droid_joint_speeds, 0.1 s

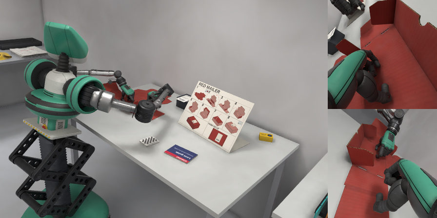R joints 77 54 -63 80 121 -65 -65, 582 -194 66, 6 26 -96, 20 94 27, 11, tips 16 16 107, 21 42 64, 6 44 74, -10 41 66, -21 39 60. L joints 87 27 -81 67 106 -62 -54, 598 36 -1, 1 1 -100, -8 100 1, 28, tips 16 -17 107, 16 -77 107, 6 -44 74, -10 -40 66, -21 -39 60. Torso joints 176. Base. Camera -775 -1327 858, 73 55 -42, 62 -78 6

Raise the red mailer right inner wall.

[0.10, -0.17, -0.25, -0.75, 0.25, -0.37, -0.79, 0.89, 0.000, 0.000, 0.000, 0.000, 0.000, 0.000, 0.000, 0.000, 0.000, 0.000, 0.000, 0.000, 0.000, 0.000, 0.000, 0.00, 0.01, 0.00, 0.01, 0.00, 0.00, 0.01, 0.61, 0.000, 0.000, 0.000, 0.000, 0.000, 0.000, 0.000, 0.000, 0.000, 0.000, 0.000, 0.000, 0.000, 0.000, 0.000, -0.002, 0.000, 0.000, 0.00]
